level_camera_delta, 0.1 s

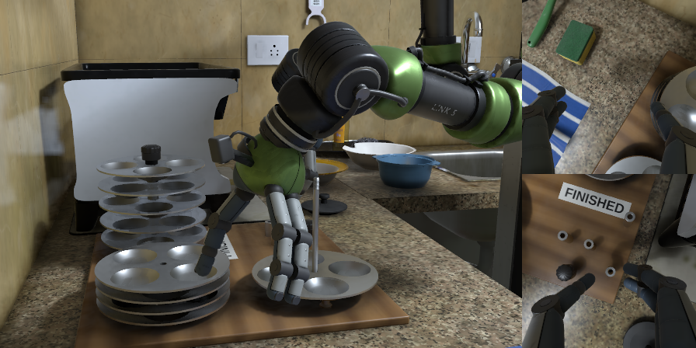R 45 262 1032, -28 94 -20, -58 0 81, 39, tips 0 -28 146, 12 28 147, -12 28 147. L -20 232 567, -25 90 -36, -64 12 76, 120, tips 0 69 145, 12 -68 147, -12 -68 147. Camera 1188, 0 22 98, 100 0 0

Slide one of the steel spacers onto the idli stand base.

R497523498500500500484t500508498i500493499m500493499 L500500500500500500501t500500500i500500500m500500500
